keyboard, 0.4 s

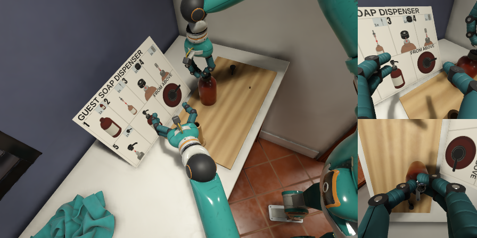R -17 545 516, -1 100 0, -89 -1 45, 3, tips 0 -9 145, 12 7 146, -12 15 147. L -122 557 370, -39 24 89, 92 1 40, 84, tips 0 51 145, 12 -50 147, -12 -50 147. Base. Camera 765, -15 84 52, 99 17 0

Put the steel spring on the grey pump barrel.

R> d27 r12 w34 k1 e27 x3
